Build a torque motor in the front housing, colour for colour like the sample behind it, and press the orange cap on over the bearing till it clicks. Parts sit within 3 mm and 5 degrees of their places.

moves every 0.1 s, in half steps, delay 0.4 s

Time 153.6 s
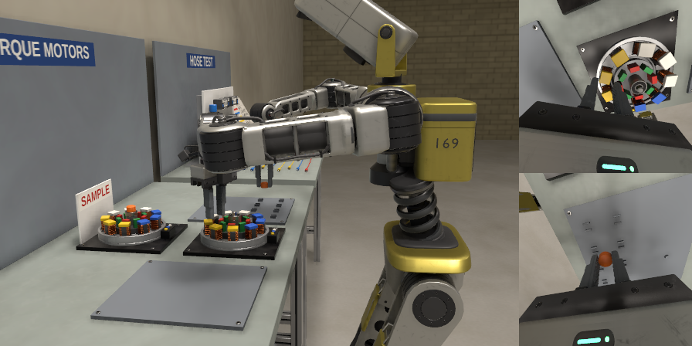C512 R502586593500600500401500517023e554519637 L474583525499600500564500577028e487531453

R463490395e419488428 L510470402498496499500
R465492396e425488422 L510472402
R467496403 L508478408500498500500
R472502413 L507488416501496498500
R479508432 L505500436
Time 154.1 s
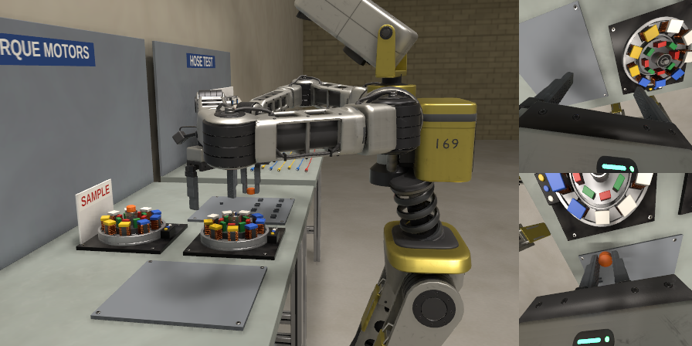C512 R493583565500600500401500517023e530517621 L476572501499600501562500579110e493527429

R484512453 L505510455498498499500
R491512478 L501510477
L500506494
R500502500
L500502500
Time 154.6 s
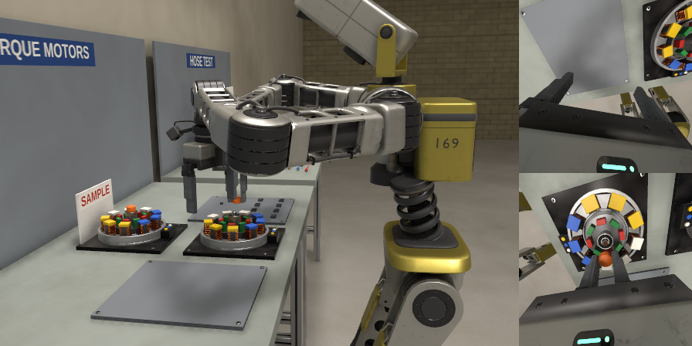C512 R485584542500600500401500517023e517517604 L478568480500600501559499580110e503526412

R500500500
hold
hold
R500502500
R500504500
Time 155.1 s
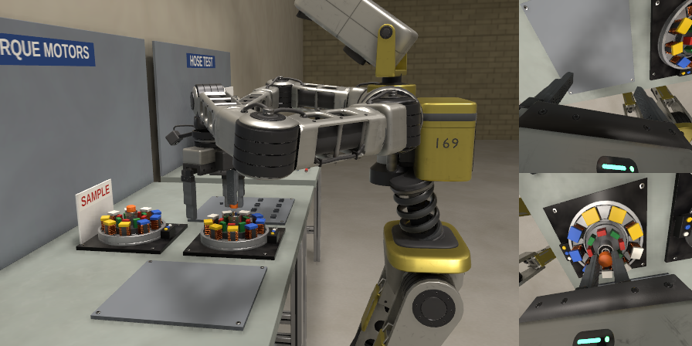C512 R484585540500600500401500517023e517518603 L478570478500600500559500581110e504527412

R500508500
R500510500
R500510500
R500510500
R500512500
R501512498
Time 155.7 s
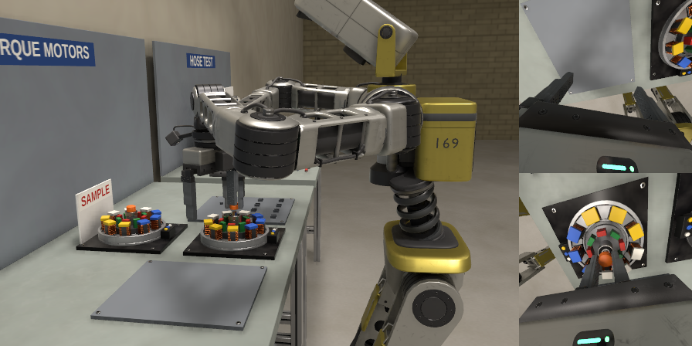C512 R484586540500600500401500517023e517519603 L478570478500600500559500581110e504527412

R500512500
R500510500
R500508500
R500510500
R500514500
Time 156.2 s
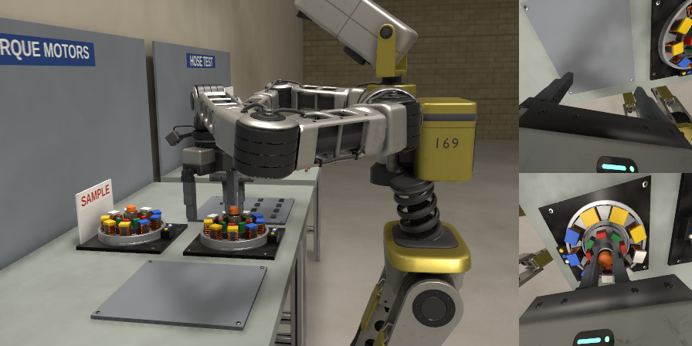C512 R484589540500600500401500517023e516520603 L478570478500600500559500581110e504527412

R500516500
hold
hold
R502508501
R502502501
R500498500
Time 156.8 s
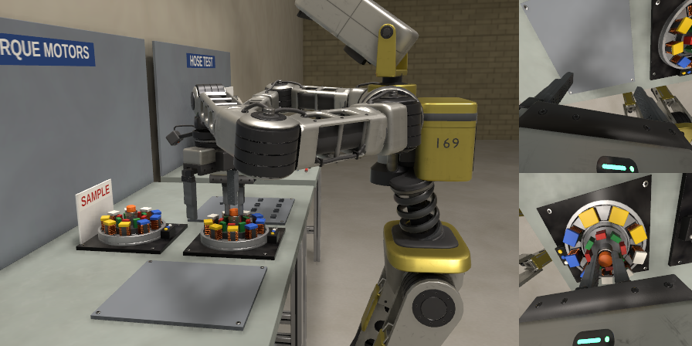C512 R484590540500600500401500517023e516521603 L478570478500600500559500581110e504527412

R500496500
hold
hold
R500500500
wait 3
R500500500500500500515
R500500500500500500509
hold
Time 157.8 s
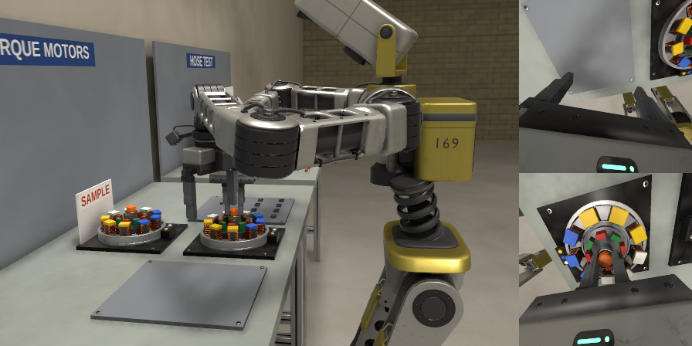C512 R484590540500600500401500517023e516521603 L478570478500600500559500581110e504527412

hold
R500496500
R500488500
R502474501
R502456501
R504440501
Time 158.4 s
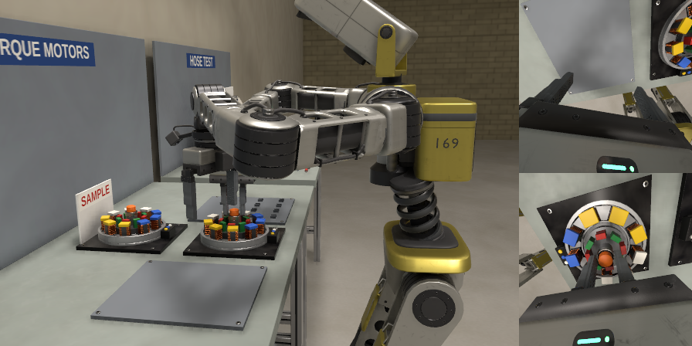C512 R484590540500600500401500517032e516521603 L478570478500600500559500581110e504527412

R509424503
R525420506500500500540
R552432513500500500540
R571448522501500498540
R578454524501500498539
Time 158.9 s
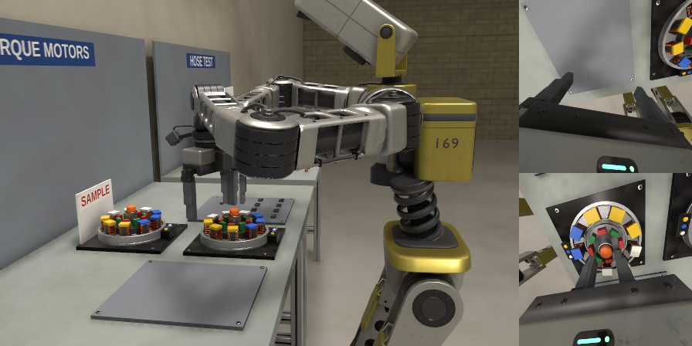C512 R485579540500600500401500517032e518514604 L478570478500600500559500581110e504527412

R577460522
R575472521e535476533
R567486520
R554500516
R535508510
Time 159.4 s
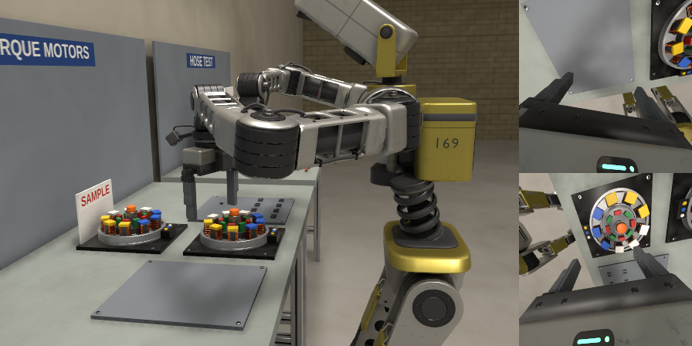C512 R501562545500600500401500517110e526506614 L478570478500600500559500581110e504527412

R516508503
R504506501
hold
hold
hold
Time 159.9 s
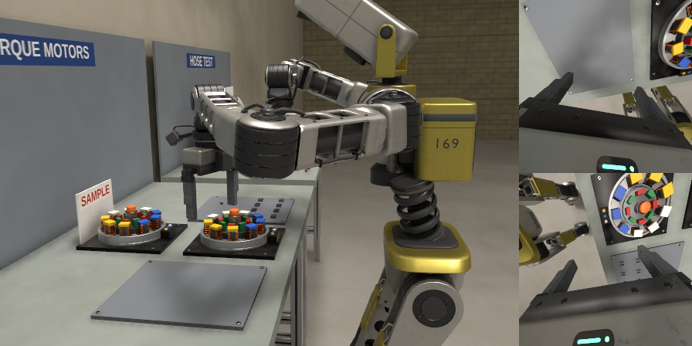C512 R515560549500600500401500517110e532505619 L478570478500600500559500581110e504527412

hold
hold
hold
hold
hold
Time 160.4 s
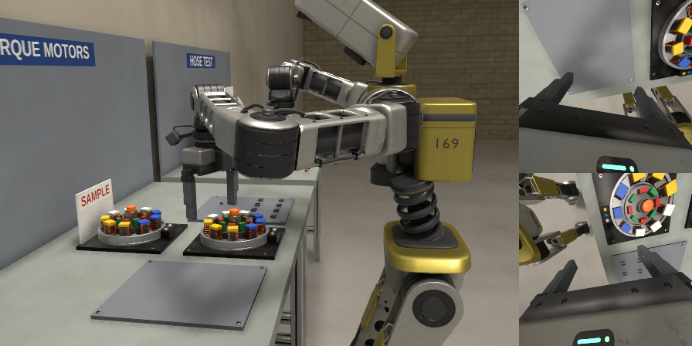C512 R515561549500600500401500517110e531505619 L478570478500600500559500581110e504527412

hold
hold
hold
hold
hold
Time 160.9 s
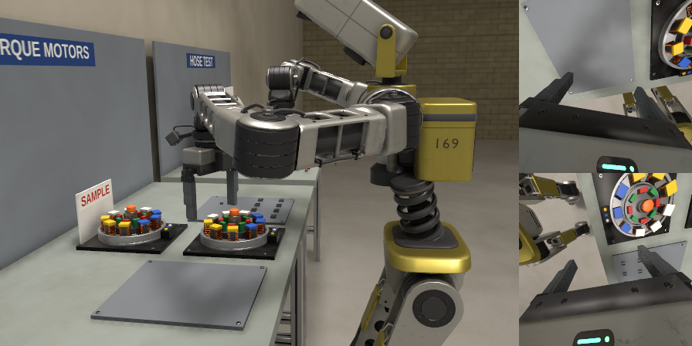C512 R515561549500600500401500517110e531505619 L478570478500600500559500581110e504527412

done
